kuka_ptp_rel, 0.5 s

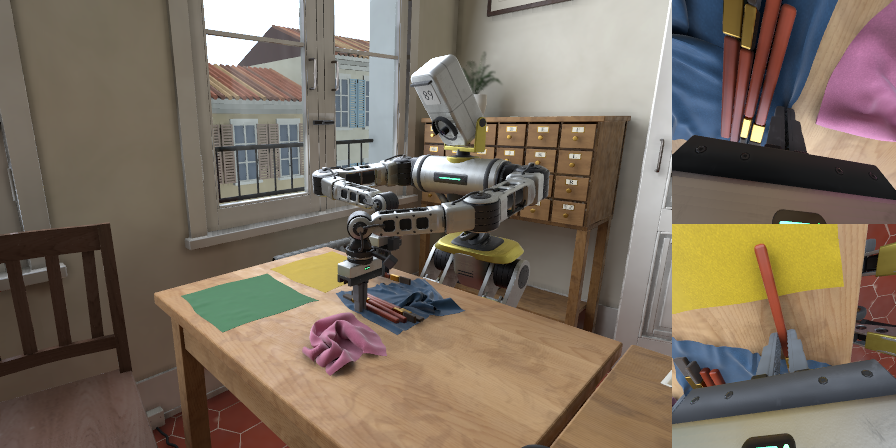R joints 85 29 -95 117 83 -86 -3, 347 -66 768, 0 -1 -100, -100 -2 0, 11. L joints 83 5 -90 51 85 -85 -45, 556 32 757, 0 1 -100, 100 -3 0, 2. Torso joints 277. Base. Camera 1269 690 1210, -67 -70 -24, -72 69 -1

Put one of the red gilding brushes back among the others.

R: PTP_REL {A1 -0.01, A2 0.05, A3 0.00, A4 0.03, A5 -0.01, A6 0.01, A7 -0.01}
R: GRIP(5.6)
L: GRIP(19.8)
